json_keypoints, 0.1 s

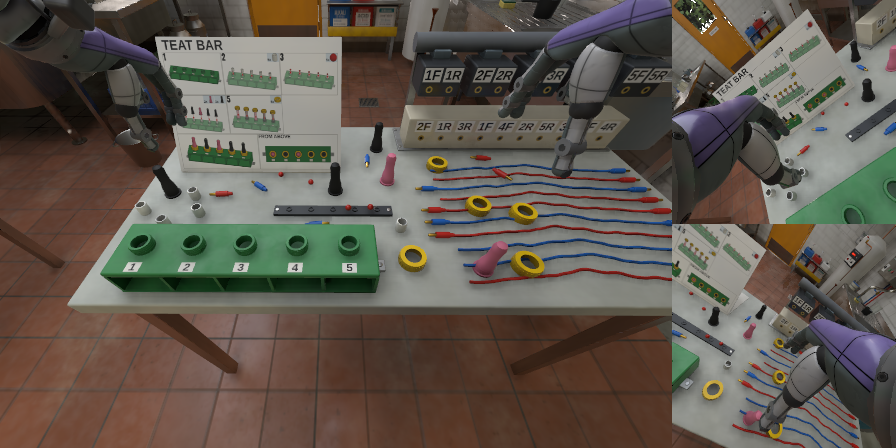R 453 -227 1083, 0 0 -100, 100 0 0, 96, tips 15 -12 123, 23 106 124, 6 106 125, -10 40 66. L 537 254 1040, -1 1 -100, -100 10 1, 54, tips 15 -12 124, 24 -80 126, 6 -82 125, -10 -40 66. Base. Head 0 50. Camera 181 0 1245, 64 0 -77, 0 -100 0
{"right": {"points": [452.7, -227.2, 1203.1, 394.8, -227.1, 1083.0, 510.8, -227.1, 1083.1], "thumb": [15.0, -12.3, 123.0], "index": [23.3, 105.5, 124.3], "middle": [5.9, 106.3, 125.3], "ring": [-9.9, 40.5, 65.8]}, "left": {"points": [538.3, 253.3, 1160.3, 500.5, 257.6, 1040.6, 574.1, 250.4, 1040.0], "thumb": [15.1, -11.9, 124.4], "index": [23.8, -79.6, 125.6], "middle": [5.9, -82.0, 125.4], "ring": [-9.8, -39.9, 66.0]}, "base": [0.0, 0.0, 0.000], "head": [0.000, 0.871]}

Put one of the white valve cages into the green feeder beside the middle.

{"right": {"points": [452.8, -227.0, 1203.1, 394.9, -226.9, 1083.0, 510.9, -227.0, 1083.1], "thumb": [14.9, -12.0, 123.1], "index": [22.6, 105.6, 124.3], "middle": [5.4, 106.3, 125.3], "ring": [-10.0, 40.1, 66.0]}, "left": {"points": [568.5, 279.1, 1118.1, 541.2, 283.9, 998.1, 596.2, 275.8, 998.1], "thumb": [15.1, -21.8, 124.4], "index": [23.8, -71.1, 125.6], "middle": [5.8, -72.5, 125.4], "ring": [-9.8, -39.9, 65.9]}, "base": [-0.1, -0.2, 0.000]}
